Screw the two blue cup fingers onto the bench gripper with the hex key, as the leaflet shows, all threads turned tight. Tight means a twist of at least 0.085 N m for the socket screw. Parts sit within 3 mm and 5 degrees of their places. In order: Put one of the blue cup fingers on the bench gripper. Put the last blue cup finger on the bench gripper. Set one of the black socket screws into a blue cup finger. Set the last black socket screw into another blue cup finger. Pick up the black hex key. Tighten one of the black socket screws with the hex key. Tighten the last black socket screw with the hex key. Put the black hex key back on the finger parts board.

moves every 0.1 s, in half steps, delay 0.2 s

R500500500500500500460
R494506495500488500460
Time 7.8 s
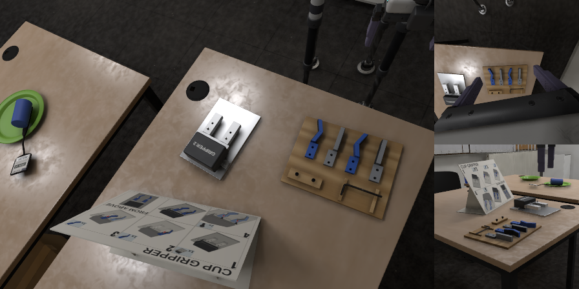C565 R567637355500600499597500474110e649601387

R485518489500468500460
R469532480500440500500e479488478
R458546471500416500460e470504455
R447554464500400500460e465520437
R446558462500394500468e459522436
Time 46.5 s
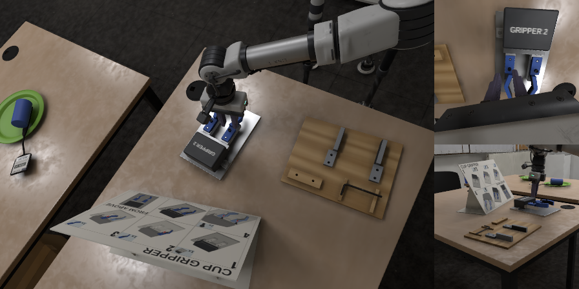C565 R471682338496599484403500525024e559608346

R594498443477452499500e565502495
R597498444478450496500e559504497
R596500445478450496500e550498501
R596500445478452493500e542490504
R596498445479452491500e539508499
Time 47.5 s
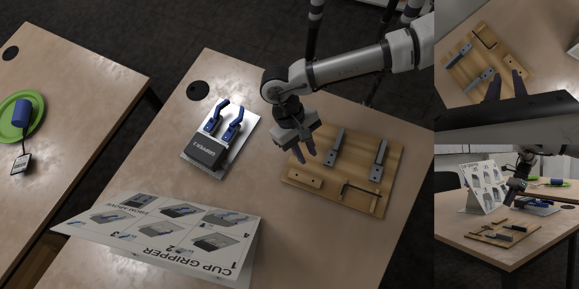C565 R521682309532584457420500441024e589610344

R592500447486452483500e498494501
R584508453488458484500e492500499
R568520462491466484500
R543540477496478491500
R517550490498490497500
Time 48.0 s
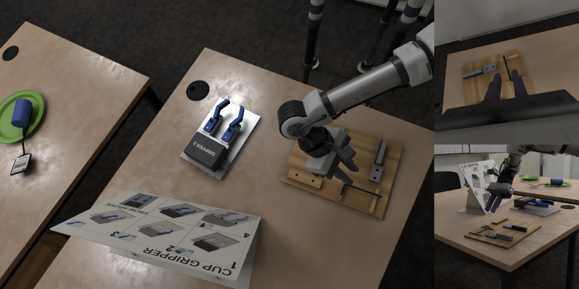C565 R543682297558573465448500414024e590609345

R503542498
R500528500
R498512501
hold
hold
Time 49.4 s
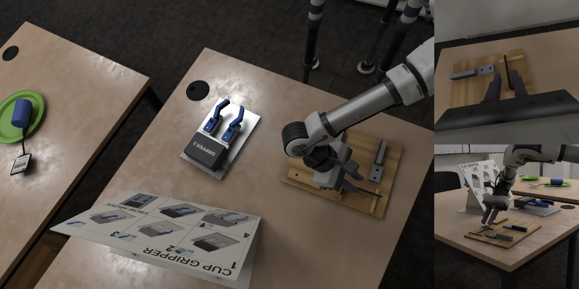C565 R549694294564570469457500410024e588617342

R500516500
hold
R500502500
R500500500500500500476
hold
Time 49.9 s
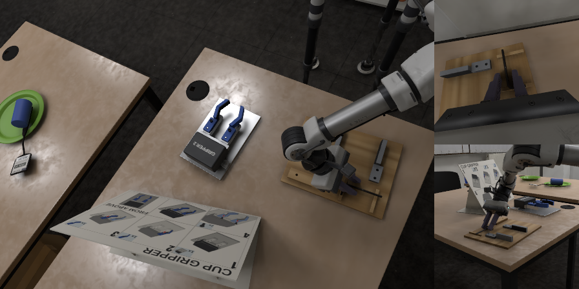C565 R549700294564570469457500410024e587620341

R500500500
hold
hold
hold
hold
hold
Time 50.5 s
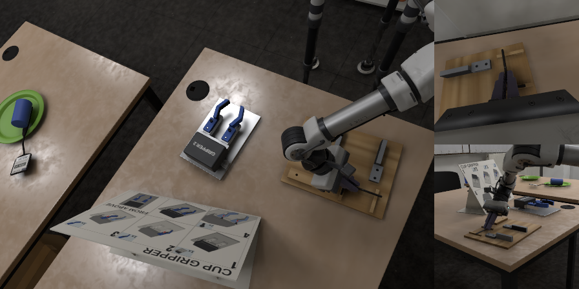C565 R549700294564570469457500410005e587620341

R500478500
R498454501
R487426506502500506500
R472414515505500511500
R446428531512502524500
R422454545517504534500
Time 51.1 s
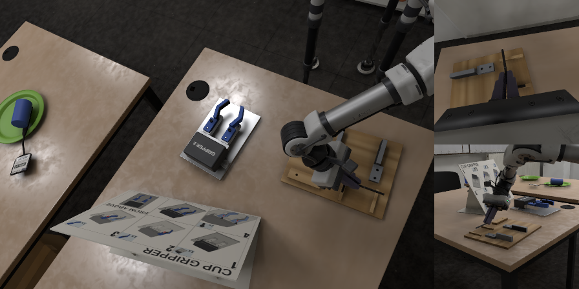C565 R547692294563571469457499410005e588615343

R411470551519502538500
R409476552521502539500
R411478551522504541500
R415478550522504541500
R415478550522504538500
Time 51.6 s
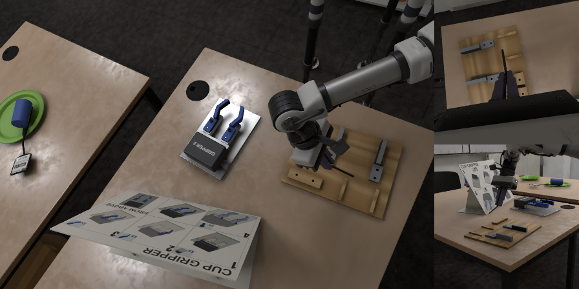C565 R531679304543588478455499410005e590610344

R417480549522504538500
R419482548522502541500
R419482545522502541500
R419482545523504540500
R421484544523504540500
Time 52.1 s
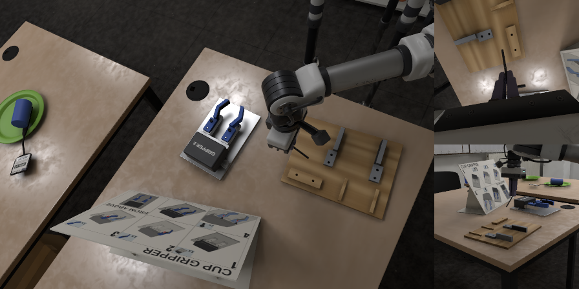C565 R506673318504600497452500412005e591616343

R424486544522504538500
R425488543522504538500e494560492
R424490541523502540500e493566493
R426490540523502540500e491570494
R427492539524504537500
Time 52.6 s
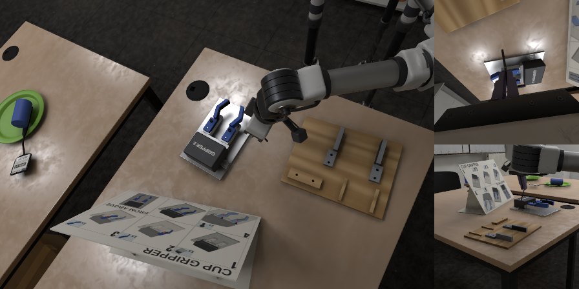C565 R486669330470594517449500414005e590627341

R433496537521504534500
R448508530517502527500
R463518521511500519500
R481522511505500511500
R493522505
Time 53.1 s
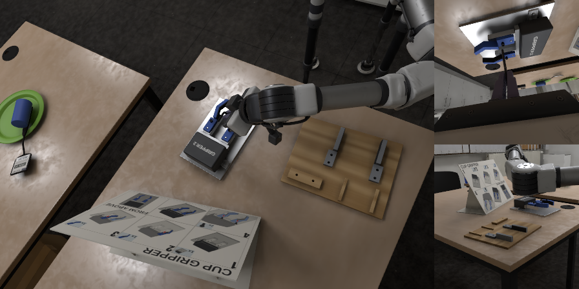C565 R468668339444575535447500415005e587644340

R500512500
hold
hold
hold
hold
hold
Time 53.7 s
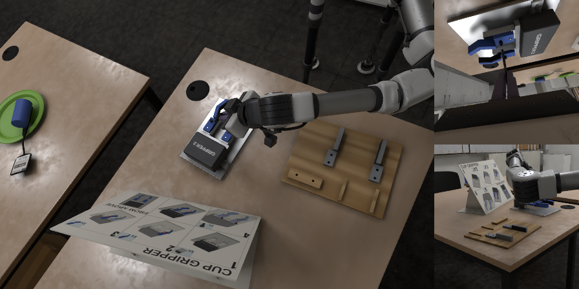C565 R465672341441572537447499415005e586649341

hold
R508506494
R515508490
R513508491
R507506493
R502506499
R497506502
R493506505
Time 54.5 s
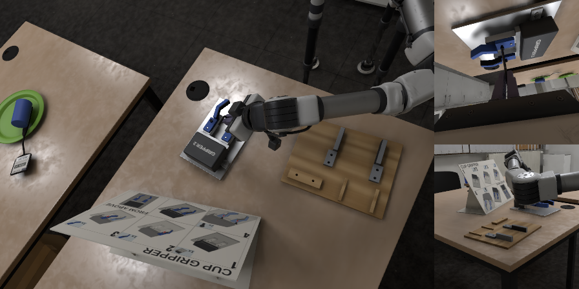C565 R468673339441572537447499415005e588650341

R493506505
R497508502
R498510501
hold
hold
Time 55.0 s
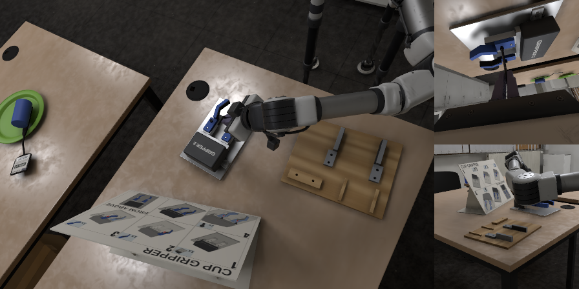C565 R467675340441572537447499415005e588650341

hold
hold
hold
R498494501502492499500
R496486501502484499500
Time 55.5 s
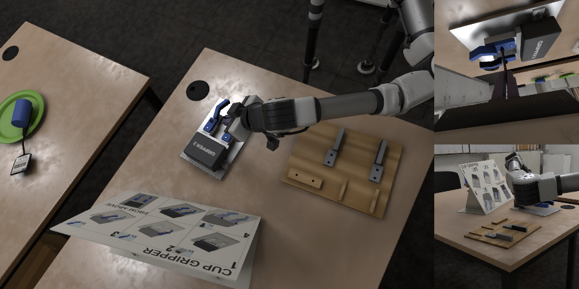C565 R467675340440571537447499415005e588651341

R497484502502480499500
R498490501501482502500
R498498501501490502500
hold
R500500500
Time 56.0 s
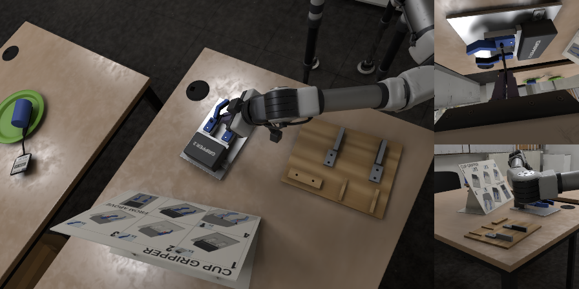C565 R466673340437571530458500409005e590648341

hold
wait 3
R509502496
R514502492
R508504494
R498506501
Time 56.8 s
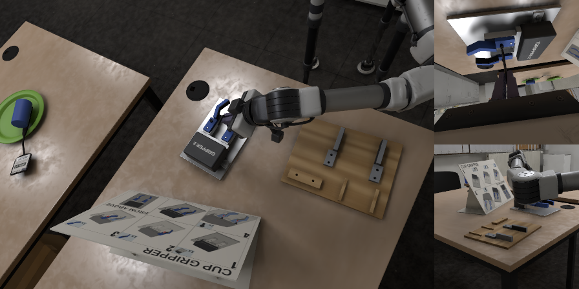C565 R467673339436571529459500409005e591648341

R492508503
R493506505
R497506502
R498508501
hold
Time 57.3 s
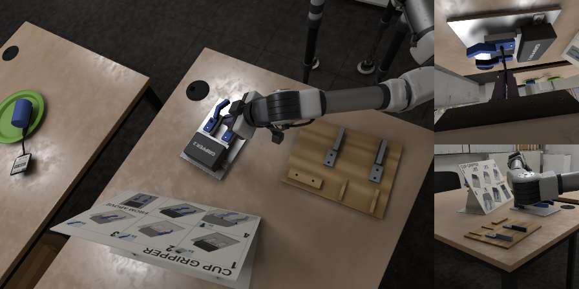C565 R467675339436571529459500409005e591649341

R500508500499498498500
hold
hold
hold
R500496500500506497500
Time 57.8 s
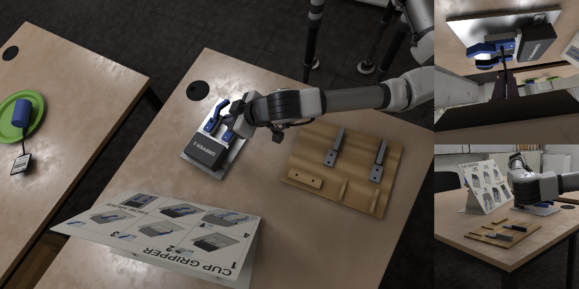C565 R467675340435571529459500409005e592649341

R498488501500514497500
R497484502499528498500
R498490501498540501500
R498496501500536500500
R498498501500522500500
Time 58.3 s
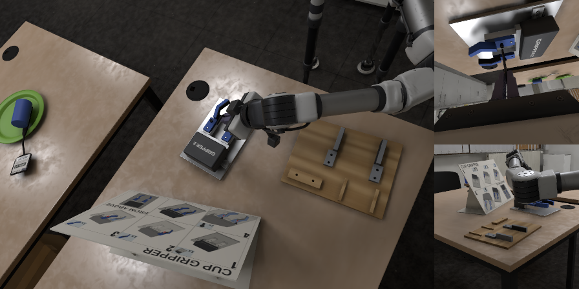C565 R466673340441572537447500415005e588648341

R498498501500510500500
R500498500
hold
hold
hold
hold
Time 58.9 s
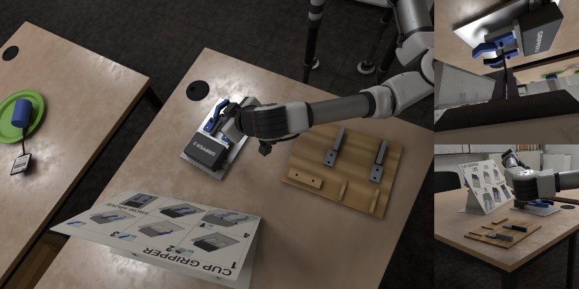C565 R466672340447571546435500424005e582648340

hold
R505506494
R512510489
R507510493
R498508501
R493508507
R495506506
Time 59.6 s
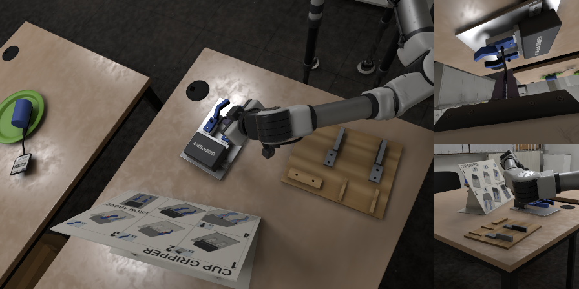C565 R467674339447571546435500424005e583649340

R497506502
R500508500
R500508500
hold
R500508500499500498500
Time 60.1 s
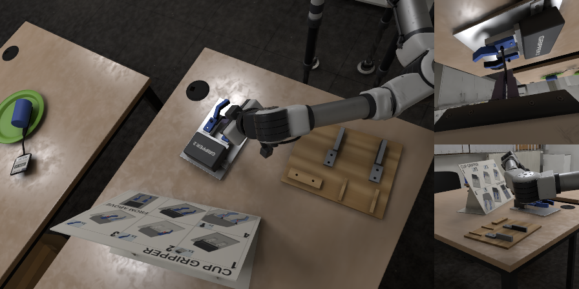C565 R467675340447571546435500424005e582650340

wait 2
R498498501499490498500e510500500
R497488500499476498500
R497486500500456500500
R497490500501442502500
R498494501500450503500e545486505
R500496500498468501500
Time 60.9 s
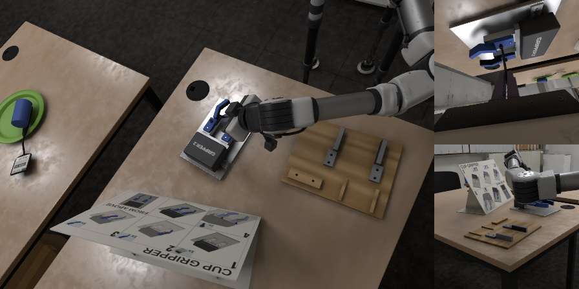C565 R466673340440572536449500414005e587649341

R500500500500484500500
hold
hold
hold
hold
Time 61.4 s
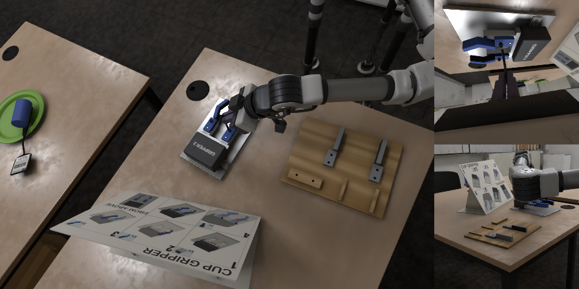C565 R466673340432571518474499404005e594646341

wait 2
R507502500
R513506498
R509508499
R498508501
R492508503
R491506501
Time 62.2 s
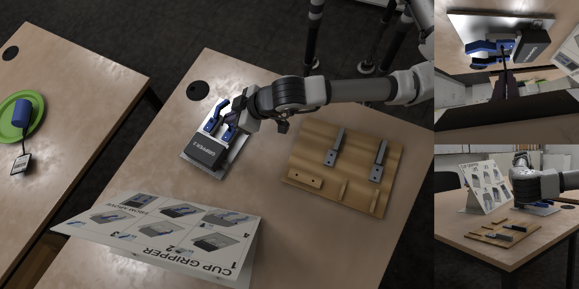C565 R467674340432571518473499404005e596647342

R496506501
R498508501
hold
R498508501
hold
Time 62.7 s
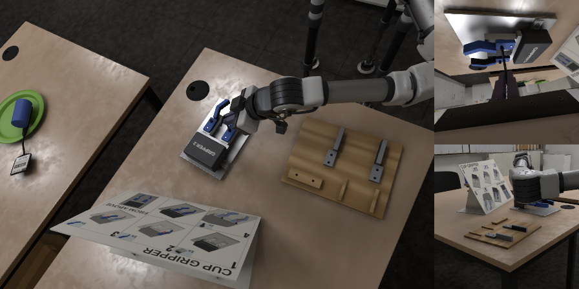C565 R467675340432571518474499404005e595647342

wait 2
R498498501502506499500
R498488501502518499500
R497486502500540500500
R498490501501560502500
R498496501501564502500
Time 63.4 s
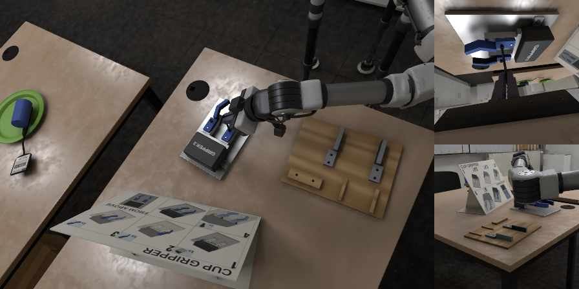C565 R466673340434571524465500406005e594647341

R498498501501556502500
R500498503500540500500
R501498502500526500500
R500498500500512500500
hold
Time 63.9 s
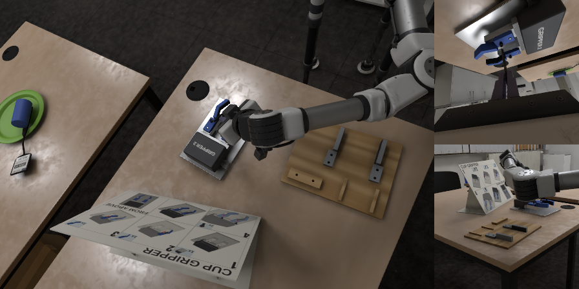C565 R466673340451570552428500431005e578649340

hold
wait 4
R505504494
R509508489
R509508489
R504506492
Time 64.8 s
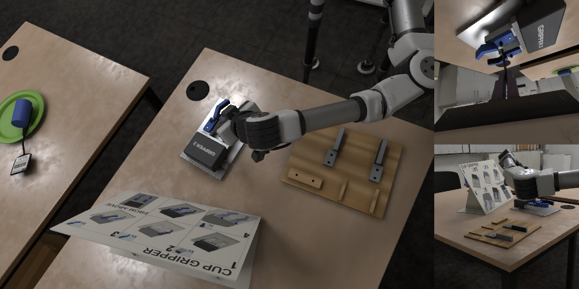C565 R466672340454570554424500435005e576649340

R500504500
R496506505
R494506509
R495506506
R498508504
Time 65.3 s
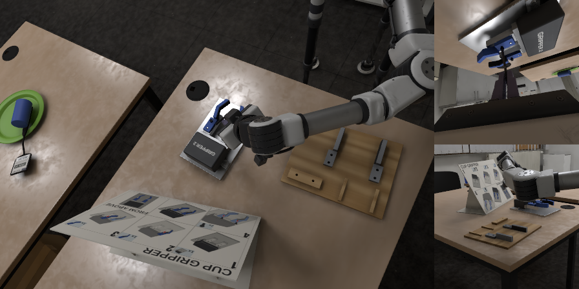C565 R467674339454570554424500435005e577649340

R500510500
hold
hold
hold
hold
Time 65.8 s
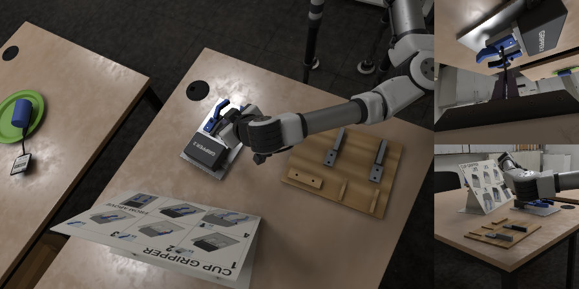C565 R467675340453570554424500435005e577650340

hold
R498500501499506498500
R498490501499516498500
R500486503499530498500
R500488503499540498500
R500496503499536498500
R500498503500524500500
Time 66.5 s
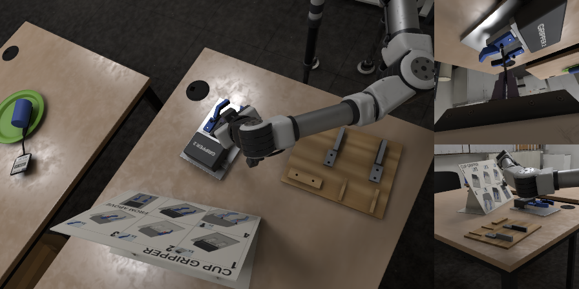C565 R467673340463571560415500447005e572648340

R500498500500512500500
hold
hold
hold
hold
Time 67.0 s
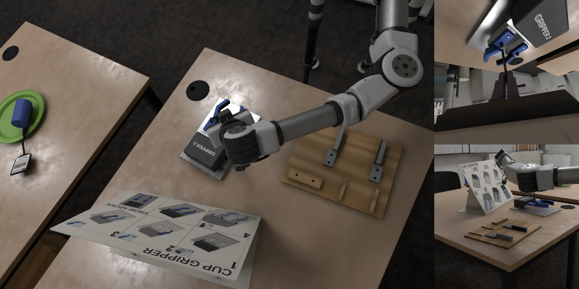C565 R467672340473571565408501461005e563645341

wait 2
R503506493
R504510488
R501510494
R498508504
R496508508
R497506507
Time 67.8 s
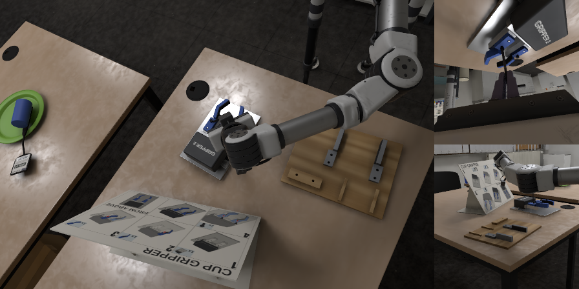C565 R467674339473571565408501461005e563646341

R499510506
R500510500
R500512500500500500500
hold
hold
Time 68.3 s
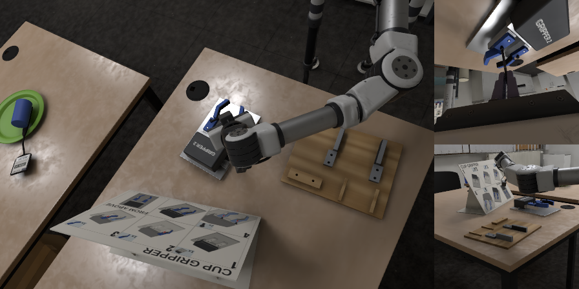C565 R467675340473571565408500461005e563647341

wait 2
R498500504499492498500
R498488504499484498500
R498486504500478500500
R500488503500478503500
R500496500500486503500e523512498
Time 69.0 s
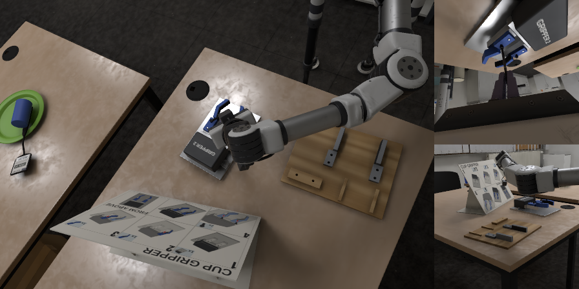C565 R466674341468571563411501454005e566647341

R500498500
hold
hold
hold
hold
